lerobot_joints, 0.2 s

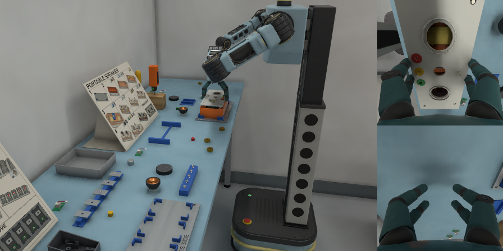R joints 82 82 -110 122 67 -62 -41, 382 -333 79, 13 0 -99, 4 100 0, 46, tips 19 -31 131, 19 31 131, -19 31 131, -19 -31 131. L joints 56 16 -84 104 -122 93 85, 346 -23 80, -1 -1 -100, 100 0 -1, 103, tips 19 58 132, 19 -61 132, -19 -61 132, -19 59 132. Torso joints 755. Base. Camera 113 1586 597, 21 -90 -39, -97 -22 -1
{"right_j1.pos": 81.8, "right_j2.pos": 82.1, "right_j3.pos": -110.1, "right_j4.pos": 122.4, "right_j5.pos": 66.7, "right_j6.pos": -61.8, "right_j7.pos": -40.8, "right_grip.pos": 41, "right_thumb_x.pos": 18.8, "right_thumb_y.pos": -30.8, "right_thumb_z.pos": 131.1, "right_index_x.pos": 18.6, "right_index_y.pos": 31.1, "right_index_z.pos": 130.7, "right_middle_x.pos": -18.6, "right_middle_y.pos": 31.0, "right_middle_z.pos": 130.8, "right_ring_x.pos": -18.6, "right_ring_y.pos": -30.8, "right_ring_z.pos": 130.8, "left_j1.pos": 56.2, "left_j2.pos": 15.8, "left_j3.pos": -84.0, "left_j4.pos": 104.2, "left_j5.pos": -122.2, "left_j6.pos": 93.1, "left_j7.pos": 85.3, "left_grip.pos": 93, "left_thumb_x.pos": 18.7, "left_thumb_y.pos": 58.2, "left_thumb_z.pos": 131.7, "left_index_x.pos": 18.6, "left_index_y.pos": -61.3, "left_index_z.pos": 131.8, "left_middle_x.pos": -18.6, "left_middle_y.pos": -61.1, "left_middle_z.pos": 131.9, "left_ring_x.pos": -18.6, "left_ring_y.pos": 59.0, "left_ring_z.pos": 132.5, "t1.pos": 755.4, "forward.pos": 0.0, "left.pos": 0.0, "turn_left.pos": 0.0}

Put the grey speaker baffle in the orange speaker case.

{"right_j1.pos": 81.8, "right_j2.pos": 82.1, "right_j3.pos": -110.1, "right_j4.pos": 122.4, "right_j5.pos": 66.7, "right_j6.pos": -61.8, "right_j7.pos": -40.8, "right_grip.pos": 41, "right_thumb_x.pos": 18.8, "right_thumb_y.pos": -30.8, "right_thumb_z.pos": 131.1, "right_index_x.pos": 18.6, "right_index_y.pos": 31.8, "right_index_z.pos": 130.8, "right_middle_x.pos": -18.6, "right_middle_y.pos": 31.3, "right_middle_z.pos": 130.8, "right_ring_x.pos": -18.6, "right_ring_y.pos": -31.6, "right_ring_z.pos": 130.9, "left_j1.pos": 56.1, "left_j2.pos": 16.0, "left_j3.pos": -84.0, "left_j4.pos": 104.4, "left_j5.pos": -122.3, "left_j6.pos": 93.0, "left_j7.pos": 85.4, "left_grip.pos": 79, "left_thumb_x.pos": 18.6, "left_thumb_y.pos": 18.7, "left_thumb_z.pos": 131.3, "left_index_x.pos": 18.6, "left_index_y.pos": 0.8, "left_index_z.pos": 126.9, "left_middle_x.pos": -18.6, "left_middle_y.pos": -6.2, "left_middle_z.pos": 129.8, "left_ring_x.pos": -18.6, "left_ring_y.pos": 11.9, "left_ring_z.pos": 131.5, "t1.pos": 755.4, "forward.pos": 0.0, "left.pos": 0.0, "turn_left.pos": 0.0}
